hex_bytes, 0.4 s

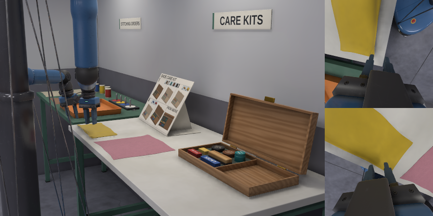R -359 457 1880, 5 100 -1, 93 -5 -37, 30. L -482 469 2023, 15 99 7, -90 17 -41, 30. Base. Camera 525, 0 20 98, 100 0 0

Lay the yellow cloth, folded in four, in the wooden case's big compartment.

9D67957878457C2B7AAD9800800800800800800AD9800800800
